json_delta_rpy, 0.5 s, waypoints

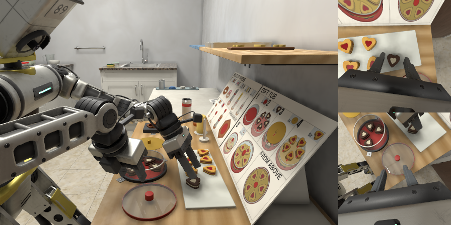R 367 -175 120, 23 45 -86, 89 -45 0, 45. L 538 -70 61, 48 -19 -86, -37 -93 -1, 52. Base. Camera 424 -673 424, 6 95 -29, 100 -7 0

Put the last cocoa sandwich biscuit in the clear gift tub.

{"right": {"position": {"x": 0.2, "y": 0.3, "z": 0.0}, "rotation": {"roll": -0.2, "pitch": 0.1, "yaw": 0.0}}, "left": {"position": {"x": 0.9, "y": 0.3, "z": -29.5}, "rotation": {"roll": -0.2, "pitch": 0.3, "yaw": -0.3}}, "base": {"forward": -0.1, "left": 0.0, "turn_left": 0.0}}
